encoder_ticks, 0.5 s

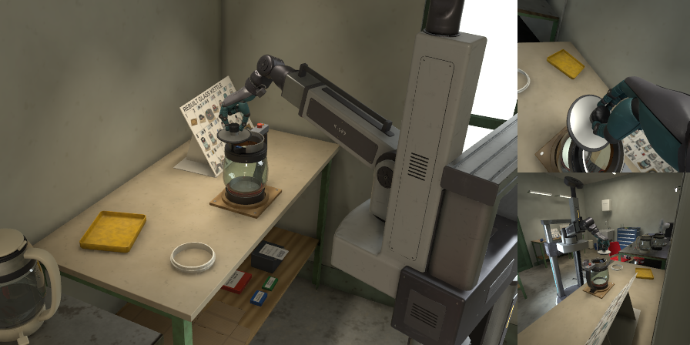R joints 8 102 71 24 -74 -42, 667 -2 322, 0 0 -100, 84 55 0, 27, tips 15 26 122, 24 67 123, 6 68 123, -8 29 64, -17 31 57. Torso joints 705. Base. Camera -489 1177 1041, 58 -66 -47, -74 -67 3
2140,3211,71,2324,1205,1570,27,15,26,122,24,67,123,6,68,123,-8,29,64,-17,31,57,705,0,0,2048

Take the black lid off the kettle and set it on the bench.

2023,3162,33,2288,1281,1633,12,16,41,117,23,60,122,5,59,120,-8,29,63,-16,31,57,705,0,0,2048
